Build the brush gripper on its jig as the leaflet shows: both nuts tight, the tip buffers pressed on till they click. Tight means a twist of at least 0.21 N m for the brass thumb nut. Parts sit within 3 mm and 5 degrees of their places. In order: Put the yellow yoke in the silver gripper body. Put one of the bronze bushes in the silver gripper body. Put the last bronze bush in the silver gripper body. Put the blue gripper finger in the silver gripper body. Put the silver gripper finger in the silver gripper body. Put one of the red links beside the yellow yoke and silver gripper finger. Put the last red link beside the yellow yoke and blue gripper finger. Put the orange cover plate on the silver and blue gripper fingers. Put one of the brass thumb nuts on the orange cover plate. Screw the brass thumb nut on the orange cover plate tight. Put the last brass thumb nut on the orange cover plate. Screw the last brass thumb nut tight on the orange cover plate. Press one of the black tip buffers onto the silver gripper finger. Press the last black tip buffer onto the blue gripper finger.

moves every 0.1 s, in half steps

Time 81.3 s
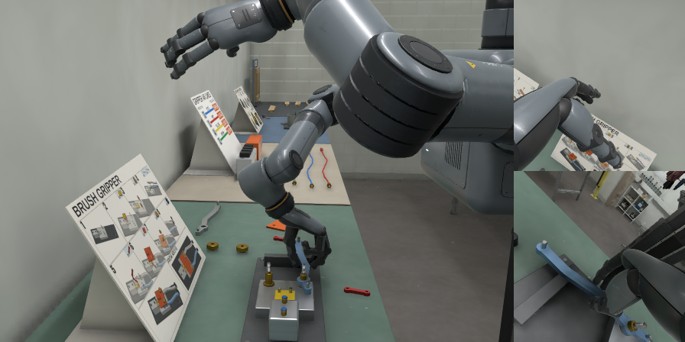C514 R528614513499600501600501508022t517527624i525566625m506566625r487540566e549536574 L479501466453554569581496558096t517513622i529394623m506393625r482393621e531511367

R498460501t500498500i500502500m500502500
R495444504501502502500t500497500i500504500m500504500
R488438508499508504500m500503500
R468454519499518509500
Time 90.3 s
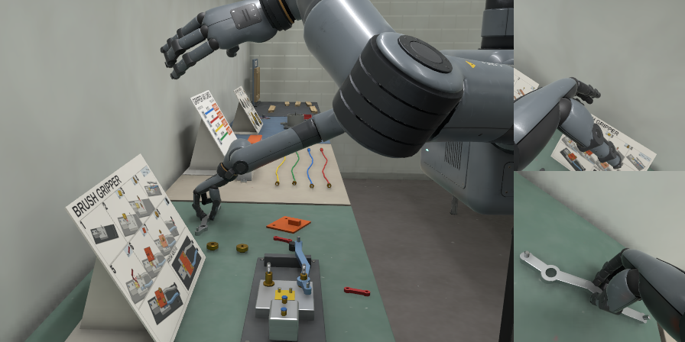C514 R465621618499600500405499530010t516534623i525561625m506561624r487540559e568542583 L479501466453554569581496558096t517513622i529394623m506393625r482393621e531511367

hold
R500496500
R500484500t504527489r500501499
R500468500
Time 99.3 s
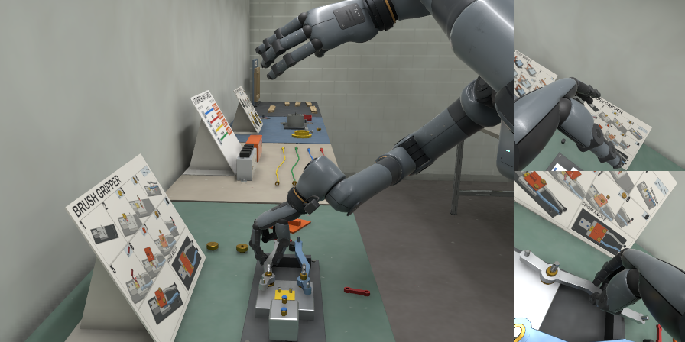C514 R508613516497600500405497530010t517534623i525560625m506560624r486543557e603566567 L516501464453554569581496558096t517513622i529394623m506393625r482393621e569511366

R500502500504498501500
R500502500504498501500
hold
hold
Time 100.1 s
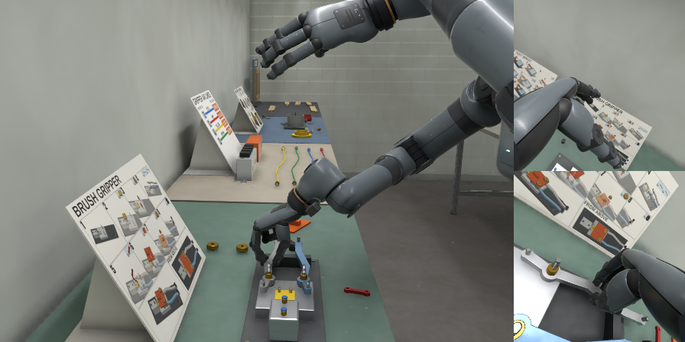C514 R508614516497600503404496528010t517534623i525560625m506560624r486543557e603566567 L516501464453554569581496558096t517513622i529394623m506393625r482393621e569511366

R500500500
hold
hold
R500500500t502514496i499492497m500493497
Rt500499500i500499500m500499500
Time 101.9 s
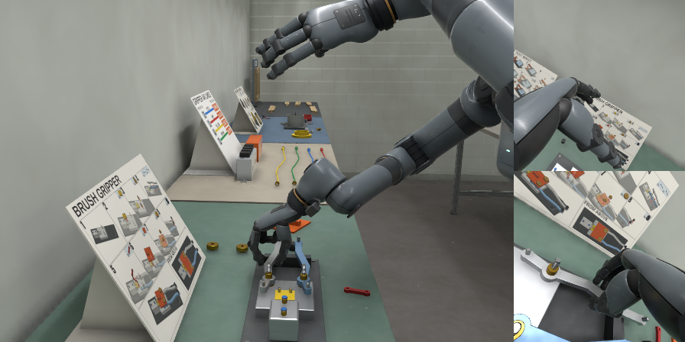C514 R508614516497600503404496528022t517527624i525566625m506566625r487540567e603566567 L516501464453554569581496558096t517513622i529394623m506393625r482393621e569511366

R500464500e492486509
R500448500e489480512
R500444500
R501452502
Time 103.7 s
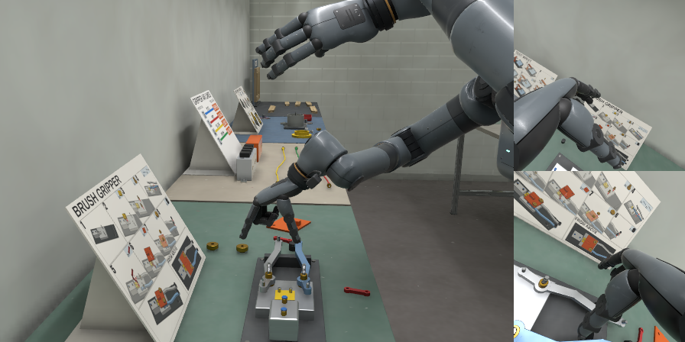C514 R508599516497600503404496528070t517488622i529605624m506543578r487540567e600561569 L516501464453554569581496558096t517513622i529394623m506393625r482393621e569511366

hold
R501500502t500502501i500497501
R501502510500498506500t500508502i499492502
R505506522500494513500t500511501i499488501
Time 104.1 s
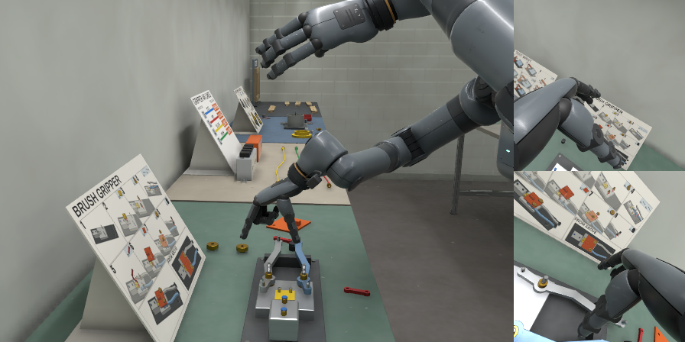C514 R508600517495600503404495528067t517490623i529602625m506544575r487540567e601561570 L516501464453554569581496558096t517513622i529394623m506393625r482393621e569511366

R509510535500490519500t500511501i499487499
R512514544499488523500t500510498i499490496
R513518553502484527500t500511492i499490489
R513520559507480527500t500513485i499488485
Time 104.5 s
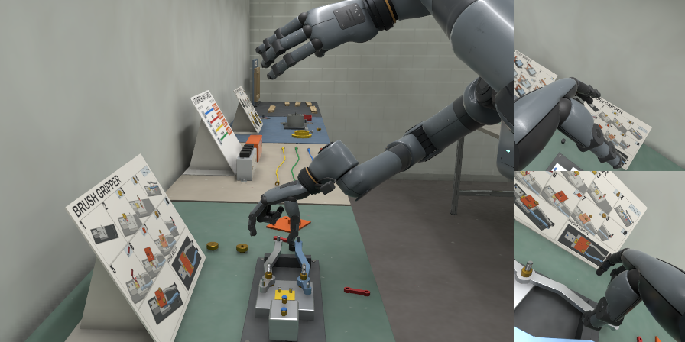C514 R510602526479598503404479518043t517505621i527585621m506544575r487540567e614559577 L516501464453554569581496558096t517513622i529394623m506393625r482393621e569511366

R513520561510474524500t500511486i499489488e567466537
R513518561514472519500t500510491i499490494e555458535
R513512561516470512500t500510497i499490499
R511506560516468505500t500511499i499495500
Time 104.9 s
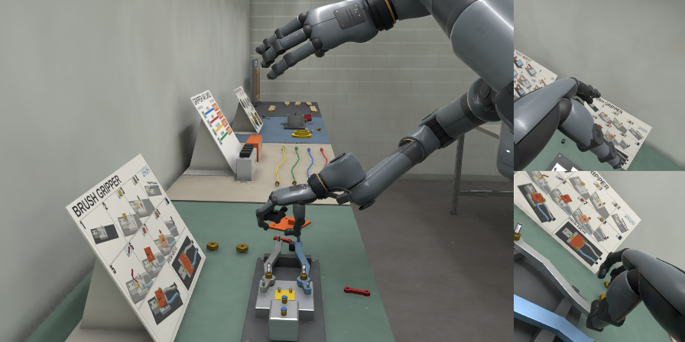C514 R512605539465593507406465495022t517519608i526571609m506544575r487540567e626550584 L516501464453554569581496558096t517513622i529394623m506393625r482393621e569511366

R508504558516466499500t500509500i499495500
R507504554516468497500t500499500i500499499
R507504554515468495500t501499499i500494498m500500498r500500498
R509504556517468493500t500498500i500498500m500500499r500499500
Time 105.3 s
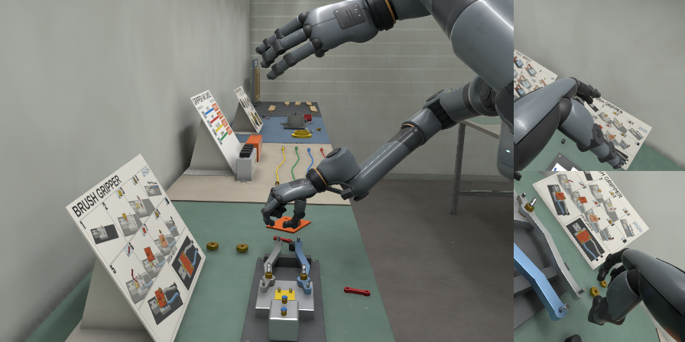C514 R514606551465593510410469468014t517524608i526566608m506544575r487541566e628538589 L516501464453554569581496558096t517513622i529394623m506393625r482393621e569511366

R509502556515468489500t500503500
R507504554512468486500t500501500i500500501m500500501r500500501
R505504547505476484500t501506498i500494498m500500499r500501498
R502504539501484485500t500501500i500500501m500500501r500501500
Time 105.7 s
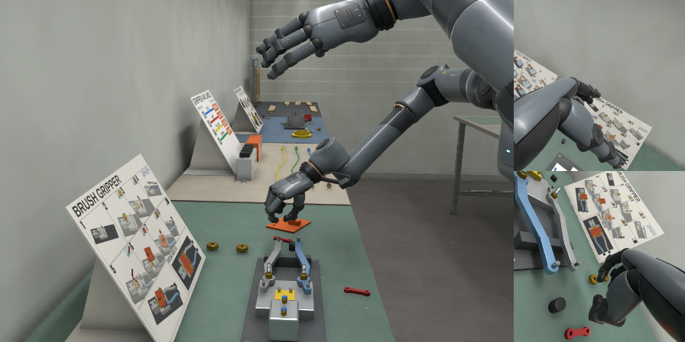C514 R516607562471595510417481447010t518527607i525563608m506544574r487540566e623522590 L516501464453554569581496558096t517513622i529394623m506393625r482393621e569511366

R503504535501486485500t500503499i500498499m500499500
R503508535498486482500t499499501i500503501m500500501e455458489
R504516545496486476500
R506528546495484470500t500499501
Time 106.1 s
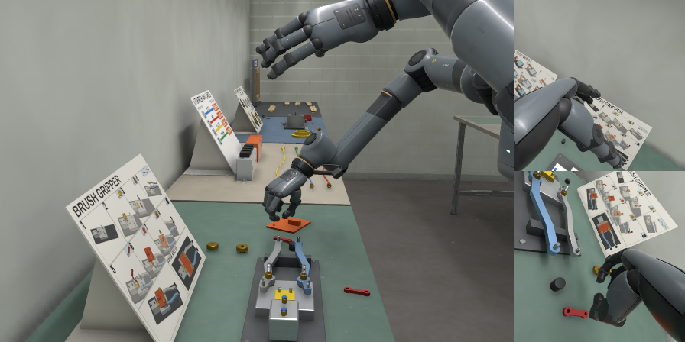C514 R517609570483598507421491439009t517528607i525564608m506544575r487541566e613514588 L517501464453554569581496558096t517513622i529394623m506393625r482393621e569511366

R503530535491486471500
R502530520493490477500
R500528506496494487500
R500522500498498492500
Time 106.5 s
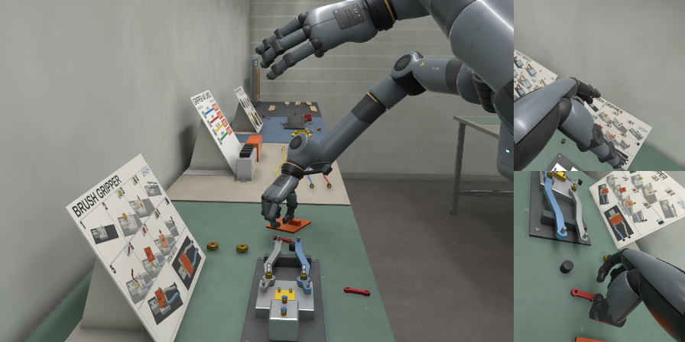C514 R518615575499600501425500433010t517528608i526564609m506544575r487541566e604517586 L516501465453555569581496558096t517513622i529394623m506393625r482393621e569511366

hold
R500502500500500500500
hold
hold
R502506499
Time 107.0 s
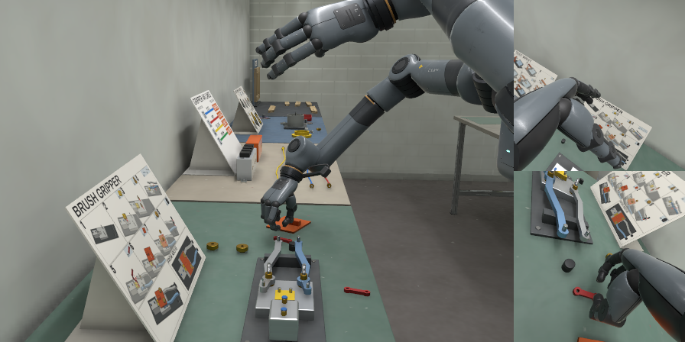C514 R518617575500600500426500433010t517528608i526564609m506544575r487541566e603518585 L516501464453554569581496558096t517513622i529394623m506393625r482393621e569511366

R504514499
R504520499
R504520499
R503522501
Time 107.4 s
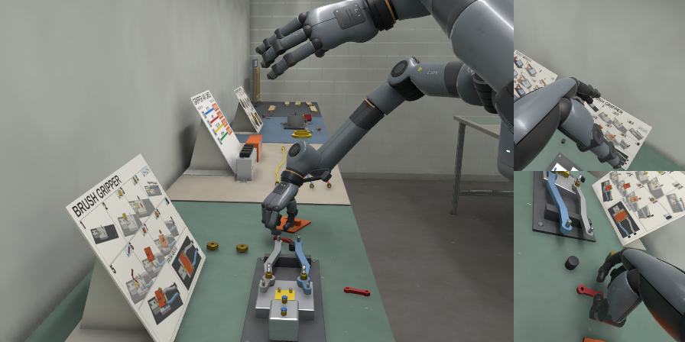C514 R519620575500600500426500433010t517528608i526564609m506544575r487541566e603520585 L516501464453554569581496558096t517513622i529394623m506393625r482393621e569511366

R503522501
R500520500
R499516498
R499510498
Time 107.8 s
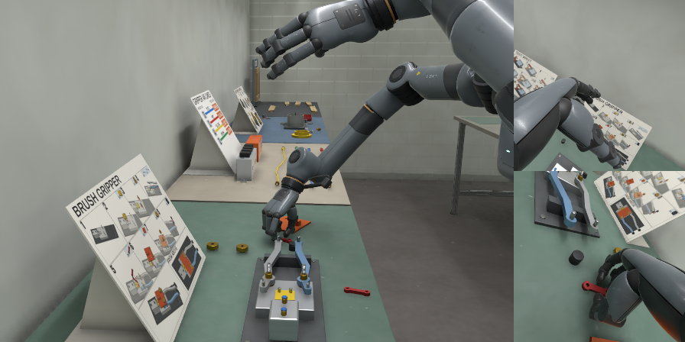C514 R519625575500600500426500433010t517528608i526564609m506544575r487541566e602523585 L516501464453554569581496558096t517513622i529394623m506393625r482393621e569511366

R500506500
hold
R502502499
Rt500503500i500498500
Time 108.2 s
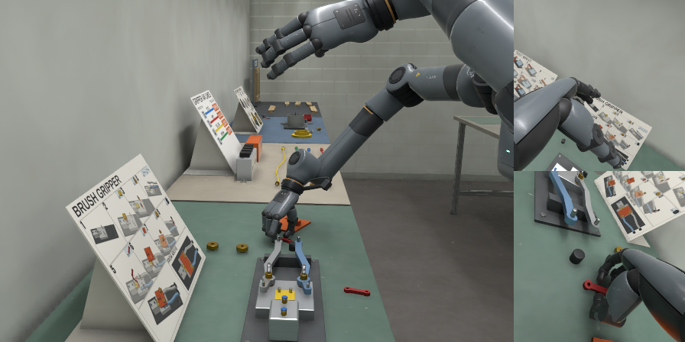C514 R519626575500600500426500433010t517528608i526564609m506544575r487541566e602524584 L516501464453554569581496558096t517513622i529394623m506393625r482393621e569511366

Rt500505500i500495500
hold
Ri500495500
Ri500495500
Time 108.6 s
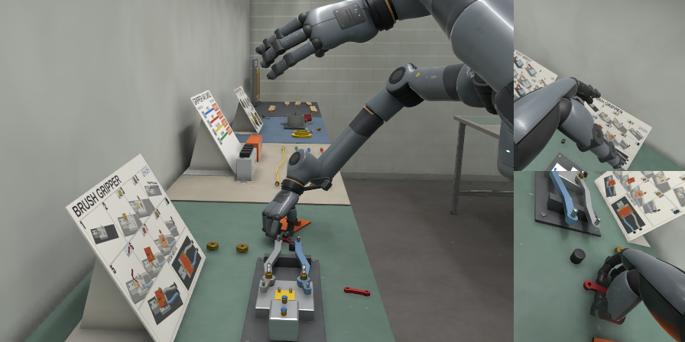C514 R519626575500600500426500433003t517533608i525559609m506544575r487541566e602524584 L516501464453554569581496558096t517513622i529394623m506393625r482393621e569511366

Rt500502500i500495500
Rt500503500i500495500
Rt500500499i500499499
Rt500502498i500498498m500500498r500500498
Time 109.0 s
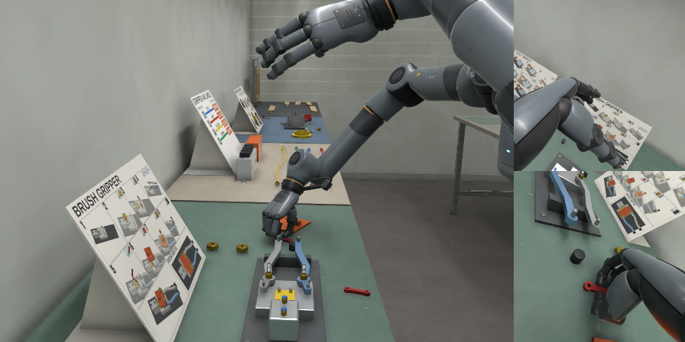C514 R519626575500600500426500433000t517533608i525556609m506544575r487541566e602524585 L516501464453554569581496558096t517513622i529394623m506393625r482393621e569511366

Rt501503498m500500497r500500497
Rt501504498i500496498m500500497
Rt501504499m500500497r500500497
Rm500500497r500500497
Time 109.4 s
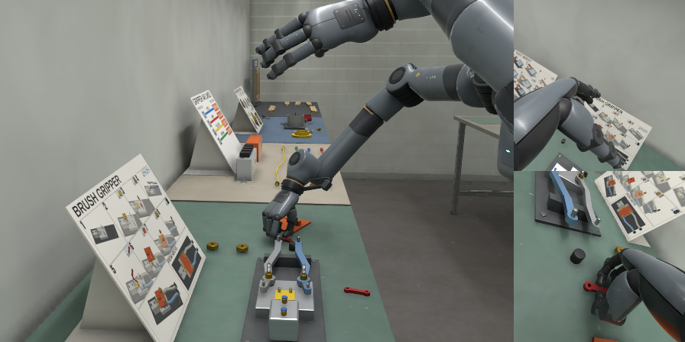C514 R519626575500600500426500433000t517534607i525555608m506544572r487541563e602524585 L516501464453554569581496558096t517513622i529394623m506393625r482393621e569511366

Rm500500497
Rm500500497r500500497
hold
Rm500500497r500501498
